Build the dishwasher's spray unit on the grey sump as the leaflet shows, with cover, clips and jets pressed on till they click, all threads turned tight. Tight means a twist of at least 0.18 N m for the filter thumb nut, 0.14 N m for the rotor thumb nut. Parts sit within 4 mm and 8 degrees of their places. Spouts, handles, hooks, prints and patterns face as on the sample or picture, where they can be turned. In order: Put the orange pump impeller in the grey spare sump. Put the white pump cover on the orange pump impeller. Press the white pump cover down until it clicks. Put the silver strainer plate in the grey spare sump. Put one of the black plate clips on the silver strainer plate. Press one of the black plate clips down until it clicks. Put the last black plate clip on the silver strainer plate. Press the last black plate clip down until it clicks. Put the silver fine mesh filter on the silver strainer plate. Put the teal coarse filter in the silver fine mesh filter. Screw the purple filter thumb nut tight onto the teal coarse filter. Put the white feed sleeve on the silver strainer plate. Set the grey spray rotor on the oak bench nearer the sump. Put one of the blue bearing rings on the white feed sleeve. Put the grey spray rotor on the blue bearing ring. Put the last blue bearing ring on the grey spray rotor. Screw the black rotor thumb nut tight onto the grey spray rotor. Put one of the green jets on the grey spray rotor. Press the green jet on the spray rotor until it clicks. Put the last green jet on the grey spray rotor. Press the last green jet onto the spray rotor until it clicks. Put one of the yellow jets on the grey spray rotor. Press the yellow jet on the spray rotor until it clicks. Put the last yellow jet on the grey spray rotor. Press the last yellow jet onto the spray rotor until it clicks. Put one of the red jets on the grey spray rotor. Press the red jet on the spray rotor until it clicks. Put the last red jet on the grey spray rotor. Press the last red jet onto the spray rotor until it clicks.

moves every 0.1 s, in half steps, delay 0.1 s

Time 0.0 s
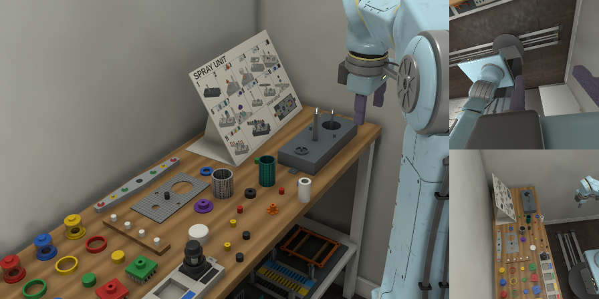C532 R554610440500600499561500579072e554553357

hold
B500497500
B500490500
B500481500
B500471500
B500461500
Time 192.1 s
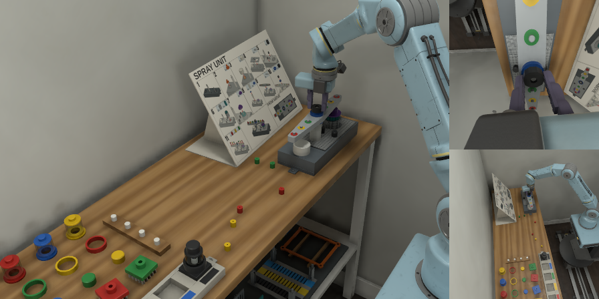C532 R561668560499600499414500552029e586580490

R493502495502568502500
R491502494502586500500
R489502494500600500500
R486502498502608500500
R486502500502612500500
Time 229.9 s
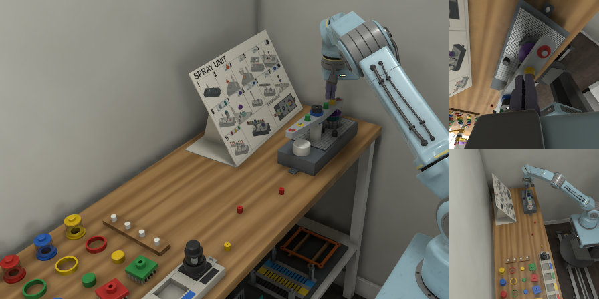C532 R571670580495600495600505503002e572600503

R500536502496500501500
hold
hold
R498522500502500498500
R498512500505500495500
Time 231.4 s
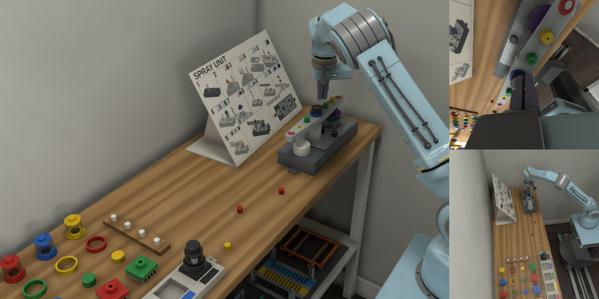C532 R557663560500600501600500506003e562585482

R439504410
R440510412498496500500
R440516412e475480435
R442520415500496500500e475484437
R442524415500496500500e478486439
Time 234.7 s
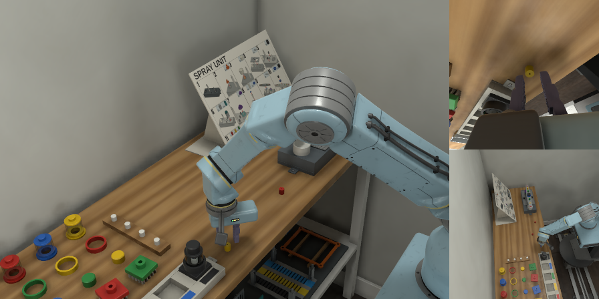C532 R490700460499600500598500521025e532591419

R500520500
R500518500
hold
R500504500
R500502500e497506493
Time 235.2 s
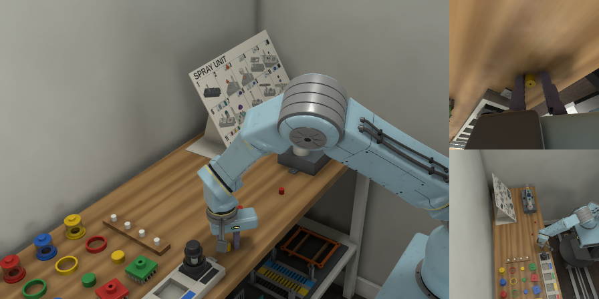C532 R490705460500600500598500521025e530593419

R500502500500500500475
hold
hold
hold
hold
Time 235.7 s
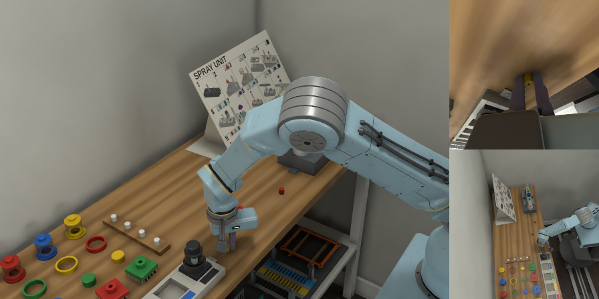C532 R491705460500600500598500521014e530594418

hold
hold
hold
R503480507
R511460518
R530452546
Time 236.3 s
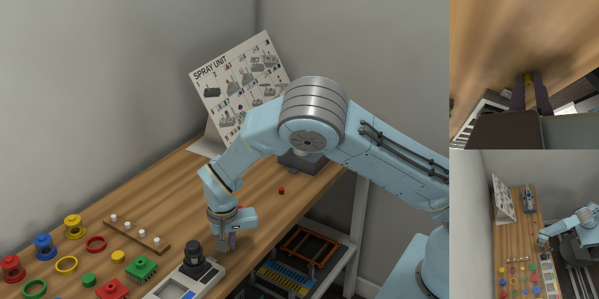C532 R491702461500600500598500521014e532591419

R544456571
R552458584
R554460583
R554462583
R554462583
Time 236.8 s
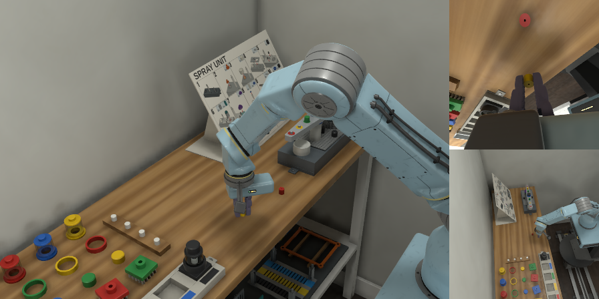C532 R503690481499600500598501521014e540582432

R554462585
R554460585e524486545
R554462583
R553462580
R554460585
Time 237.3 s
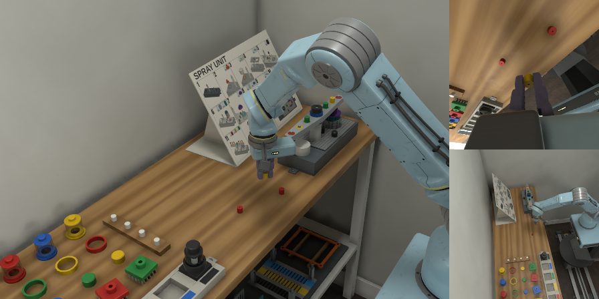C532 R518679503499600500598501522014e548578445

R552460584
R552460582
R552462582
R552462582
R550464582
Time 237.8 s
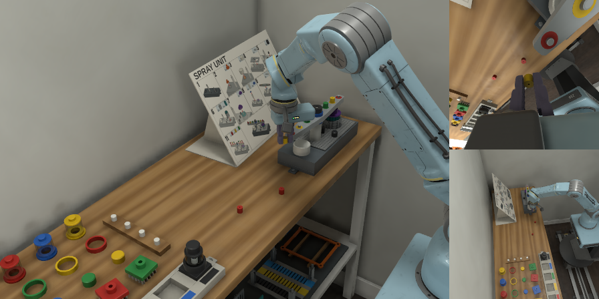C532 R532669527499600500598501521014e555577459

R549478578e512514549
R543496569
R525514541
R510522514
R502520502
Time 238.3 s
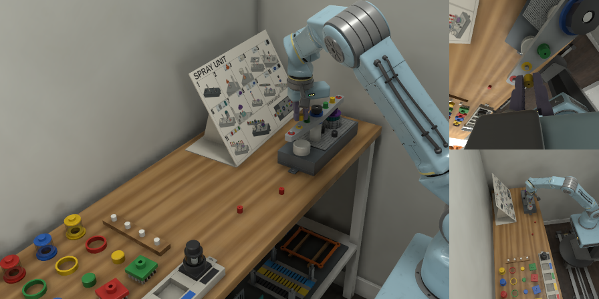C532 R543667543499600500598501522014e557581470

R500512500
R498506500
hold
hold
hold
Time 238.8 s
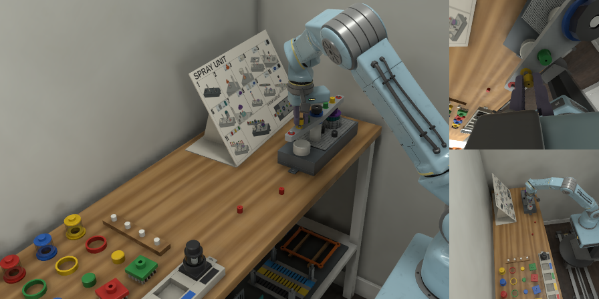C532 R543669543499600500598501521014e556581470

hold
R496502499500500498500
R494506501
R494510501502500498500
R498512502502500498500
R502514498505496495500
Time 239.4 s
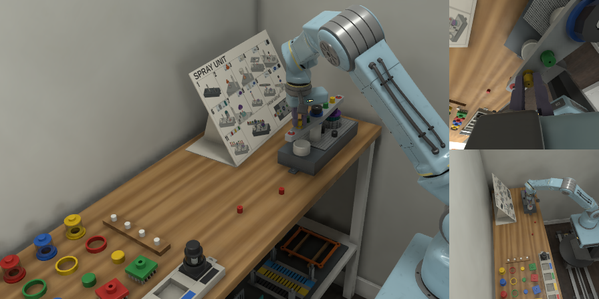C532 R542670543500600501598500521014e555583470

R503514496507494493500
R501508496507496495500
R500502498
hold
hold
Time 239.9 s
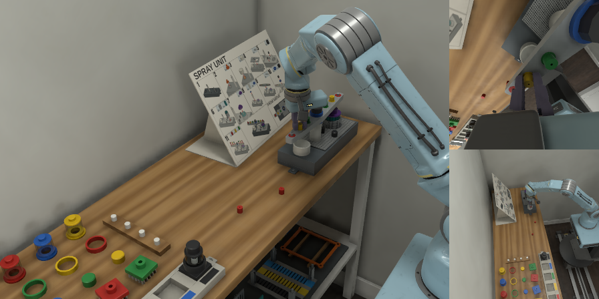C532 R542673543504600505597495524014e553583468

hold
R500500500500500500510
R500500500500500500507
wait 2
R500498500
R498490500498500502500
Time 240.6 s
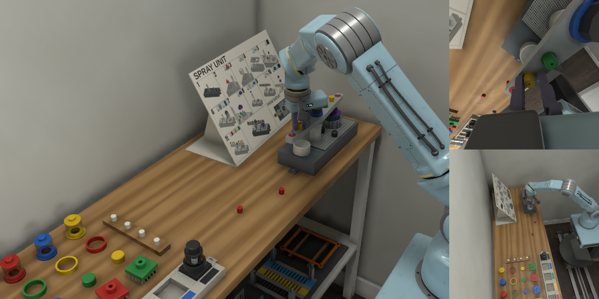C532 R542673543504600505597495524021e553583468

R498480498495500503500
R500476500493500505500
R500476500493500505500
R500486500
hold
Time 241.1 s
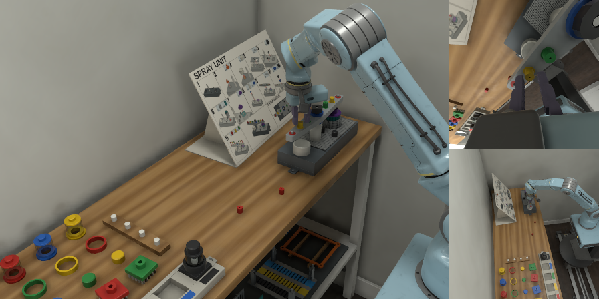C532 R542667542501600501597499524021e556581469

hold
R500500500500500500486
hold
hold
hold
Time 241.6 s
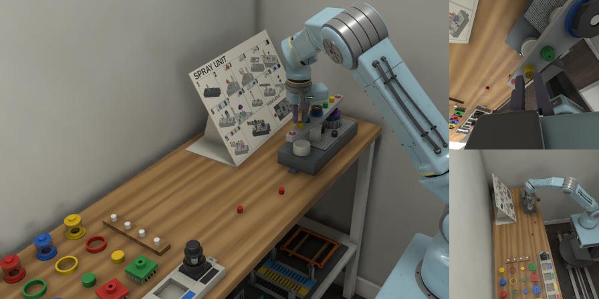C532 R542667542501600501597499524004e556581469

hold
hold
R500506500502500498500
R498514500507500495500
R496520497509500494500
R498522498507500495500
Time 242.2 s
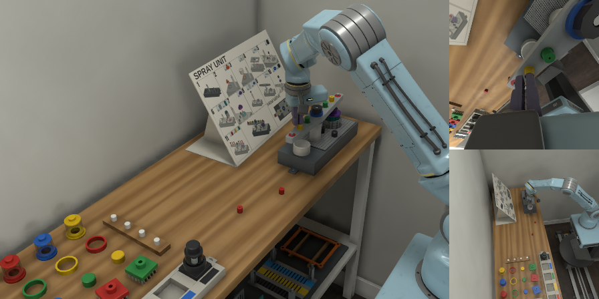C532 R541669542503600505597495524004e554581467

R500526498505500497500
R498534498503500496500
R498536500
hold
R500534500498500500500
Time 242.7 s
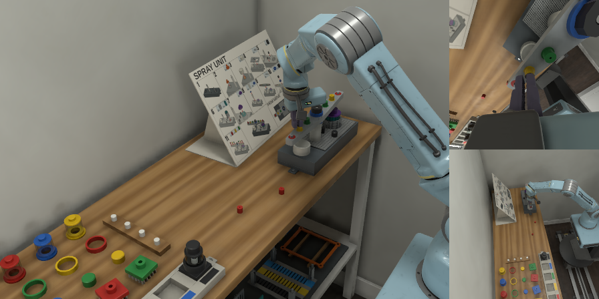C532 R541670542506599509597492524004e553582466

hold
hold
R500522500493500503500
R502510500489500506500
R502496500486500508500
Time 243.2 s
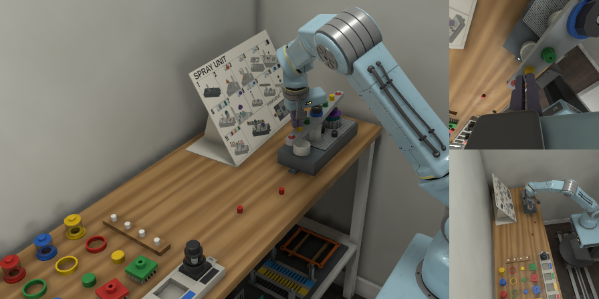C532 R541670542505600507597494524004e554582467

R502482502488500510500
R502474502
R501472496497502504500
R486488473498508502500
R475504449498516502500
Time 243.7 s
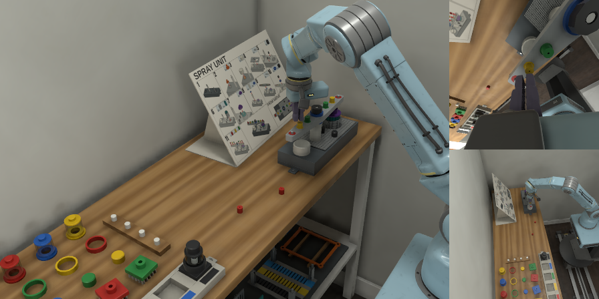C532 R540665539500600500598500520004e557579467

R462518426500522500500e475492445
R458526415500528500500e469494436
R455534413500530502500e468498437
R458542417500530502521
R468564437498520500500
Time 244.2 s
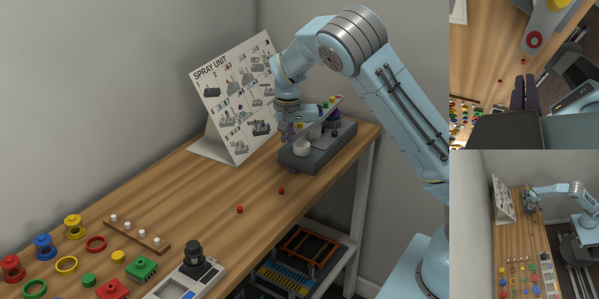C532 R530673518499600501600501497004e550578451

R481584460498510500500
R489594482
R495588493
R500564500500500500500
R502538500
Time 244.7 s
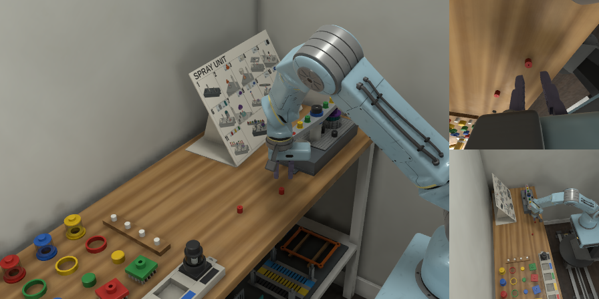C532 R527695513500600500600500492025e541587454

R500518500
R500510500
R500504500
hold
hold
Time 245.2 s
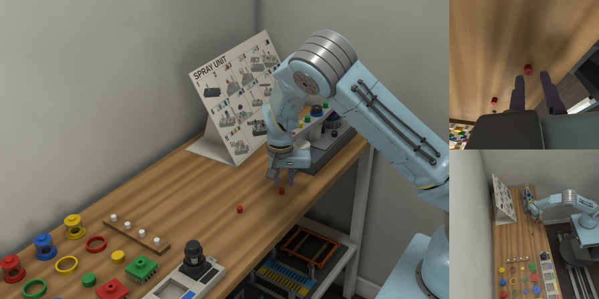C532 R527698513500600500600500492025e540588455

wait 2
R498510502
R498522502
R498526500
R498524498
R500522500
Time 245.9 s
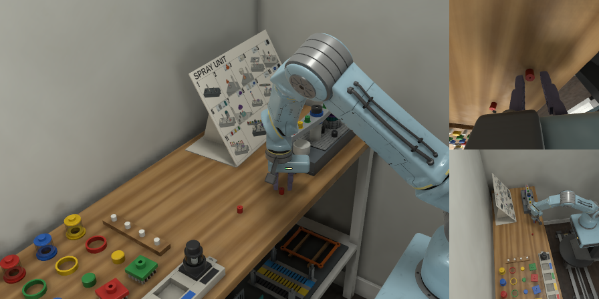C532 R527703513500600500600500492025e538591457

R500520502
hold
hold
R500504500500500500475
hold
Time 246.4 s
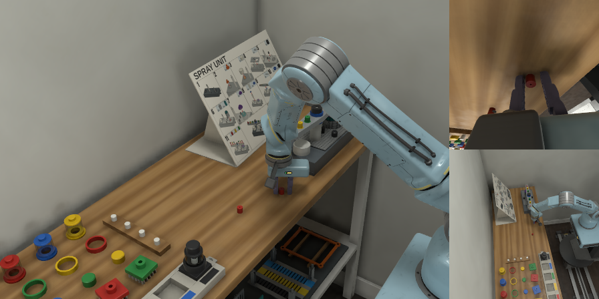C532 R527705513500600500600500492023e537593458

hold
hold
hold
hold
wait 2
R498480498
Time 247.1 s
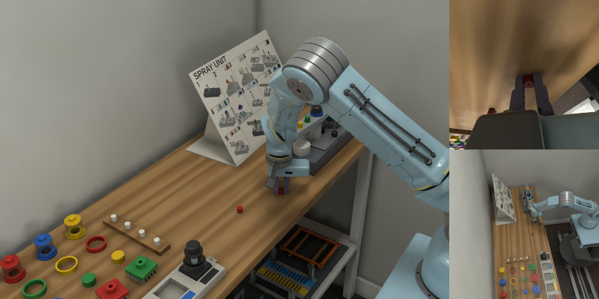C532 R527705513500600500600500492014e537593458

R500454500
R511428506e523462474
R524414514
R542414524
R559424535
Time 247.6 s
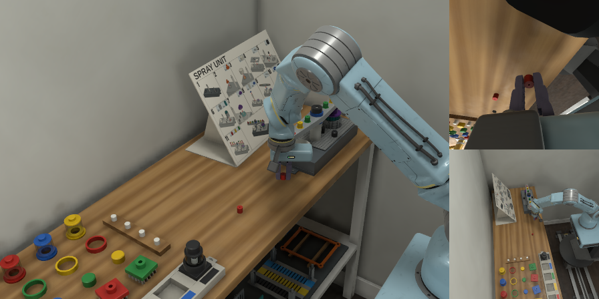C532 R530688515500600500600500492014e545582453

R566436542
R567442548
R565448558
R561454568
R557462577
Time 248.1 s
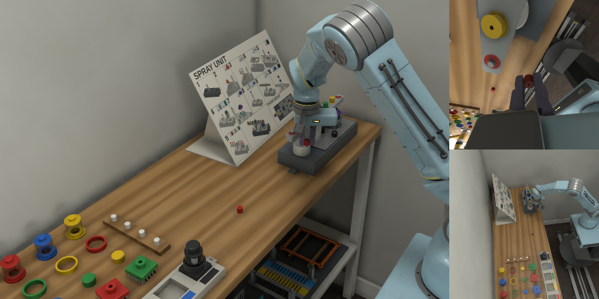C532 R548671528500600500600500492014e557576461

R552468582
R547474588e512524557
R545476589
R542480593502500498500
R540482593
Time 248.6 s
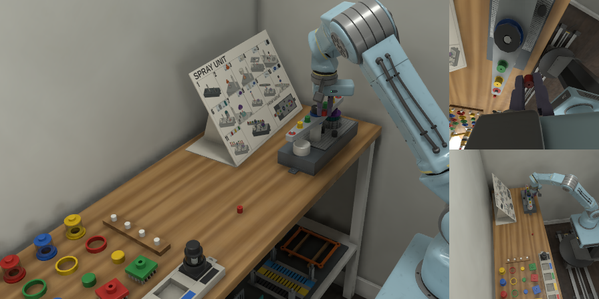C532 R561663552500600500600500492014e562582477

R538484594
R540484594
R540486594
R536492592
R529518576500500500500
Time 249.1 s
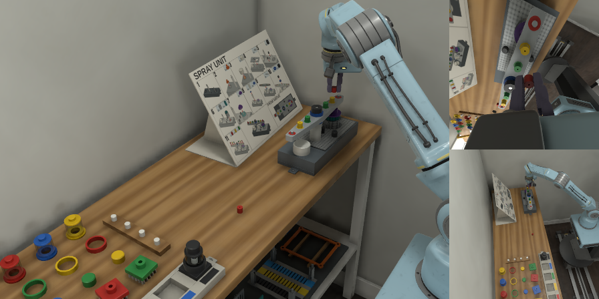C532 R572659578500600500600500492014e572596498

R522542559
R512544535
R504532511
R500518500
R498510500
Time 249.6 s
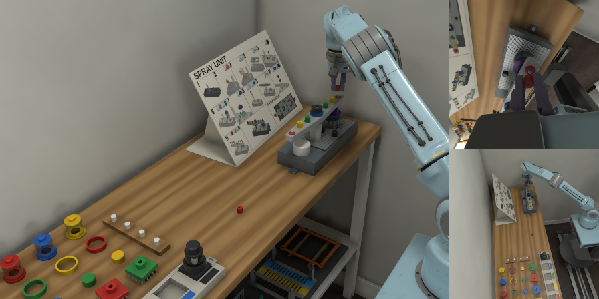C532 R576668588500600500600500492014e575605507

R500504500
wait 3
R500500500
hold
hold
R504504501
R506508499
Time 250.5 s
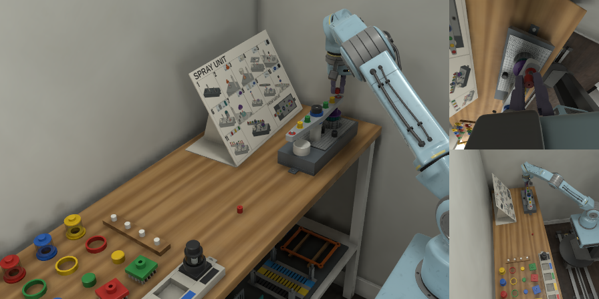C532 R576669588500600500600500492014e575605507

R506512499
R502512500
R500516500495500503500
R500518502491500506500
hold
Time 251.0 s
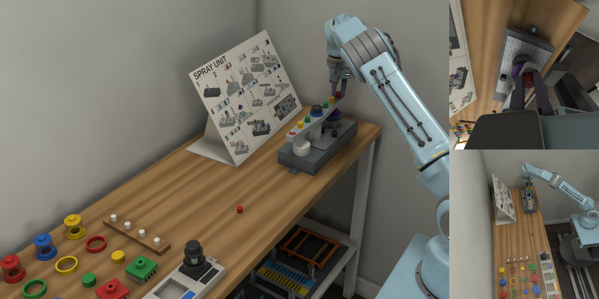C532 R577673588498600497600502492014e576607509

hold
hold
hold
R500500500500500500510
R500500500500500500507
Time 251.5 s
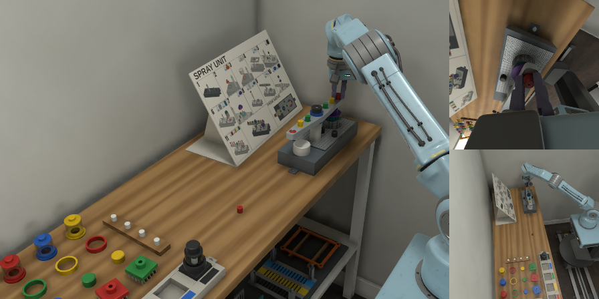C532 R577673588497600496600503492017e576608509

hold
hold
R500498500
R498490500502500498500
R496478497505500497500
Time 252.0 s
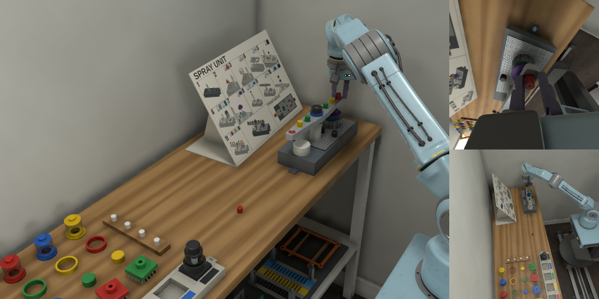C532 R577672588497600496600502492021e576607509

R497472495505500497500
R499474496505500497500
R500486500505500497500
hold
R500500500
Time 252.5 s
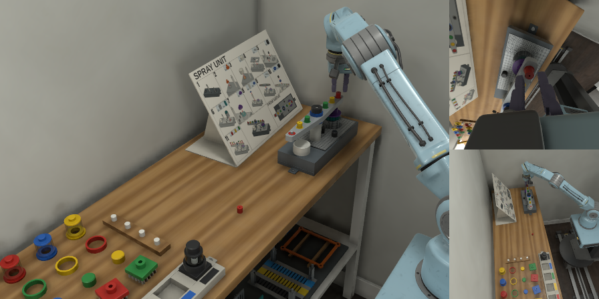C532 R577667588500600500600500492021e575604506

hold
R500500500500500500485
hold
R500500500
hold
hold
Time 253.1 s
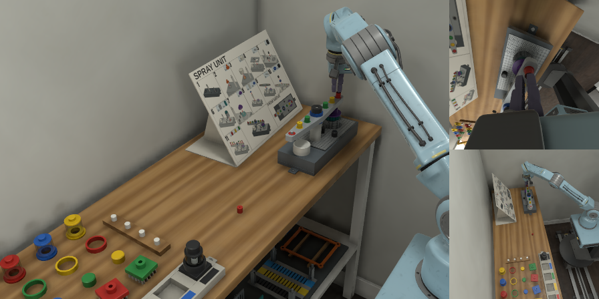C532 R577667588500600500600500492002e575604506

hold
R500506500498500502500
R502516502493500505500
R501524504491500506500
R502526502491500506500e507524518
R500528500493500505500e503522515
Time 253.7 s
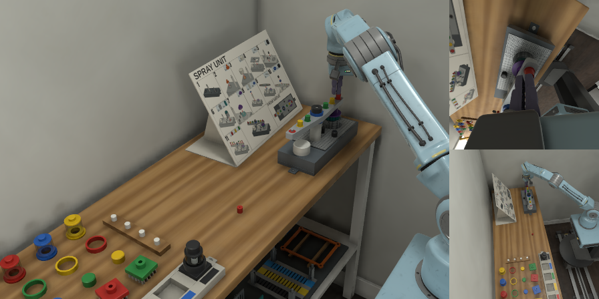C532 R577670588496600495600503492002e577607509

R502536502493500505500e504524513
R502538502e504520513
R500536502
hold
hold
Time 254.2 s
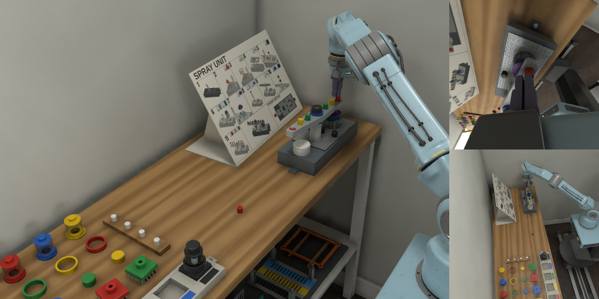C532 R577671588494600493600505492002e578609511

R500522502502500498500
R498508500507500493500
R498492498510500492500
R498476498510500492500
R498468498507500495500
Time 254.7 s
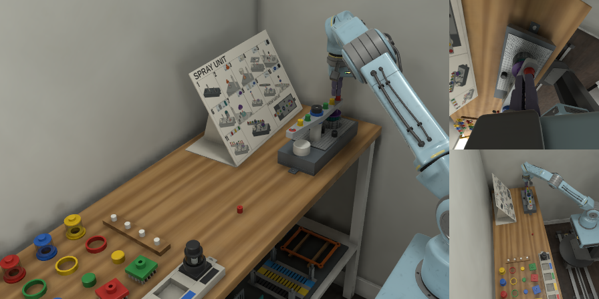C532 R577670588499600498600501492002e575605507

R498468498
R488466486502498500500
R473464469
R453476443500496500500
R440498426500494500500
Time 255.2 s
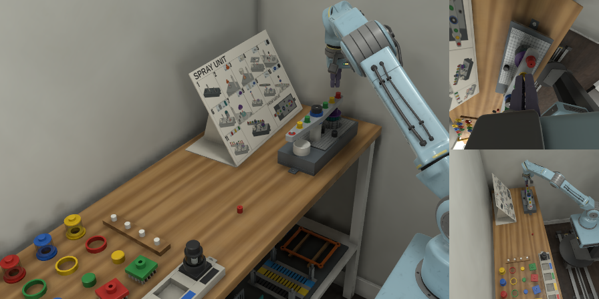C532 R573660583500600501600500493002e571597499

R431508419500492500500e449458430
R430508416498492500522e451464430
R431508419498492500500
R431508419500492500500
R432510417500492500500
